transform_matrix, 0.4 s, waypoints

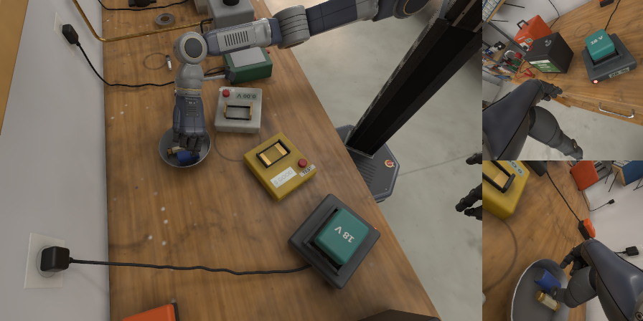R 650 -538 68, 30 -19 -94, 71 70 9, 22, tips 15 21 124, 16 72 125, 6 44 74, -10 40 66, -21 39 60. L 496 56 173, 0 0 -100, -100 0 0, 96, tips 15 12 123, 21 -106 124, 4 -106 125, -13 -107 122, -28 -104 102. Camera 873 -252 627, -39 -23 -89, -49 87 -1
right matrix: -0.638 0.709 0.300 0.650 0.690 0.700 -0.185 -0.538 -0.341 0.089 -0.936 0.068; gripper: 0.022; thumb: 0.015 0.021 0.124; index: 0.016 0.072 0.125; middle: 0.006 0.044 0.074; ring: -0.010 0.040 0.066; little: -0.021 0.039 0.060
left matrix: 0.001 -1.000 -0.002 0.496 -1.000 -0.001 0.002 0.056 -0.002 0.002 -1.000 0.173; gripper: 0.096; thumb: 0.015 0.012 0.123; index: 0.021 -0.106 0.124; middle: 0.004 -0.106 0.125; ring: -0.013 -0.107 0.122; little: -0.028 -0.104 0.102

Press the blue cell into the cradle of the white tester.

right matrix: -0.645 0.703 0.301 0.651 0.685 0.706 -0.181 -0.539 -0.340 0.089 -0.936 0.043; middle: 0.006 0.044 0.075; ring: -0.010 0.040 0.067; little: -0.021 0.040 0.060
left matrix: 0.001 -1.000 -0.001 0.496 -1.000 -0.001 0.001 0.056 -0.001 0.001 -1.000 0.173
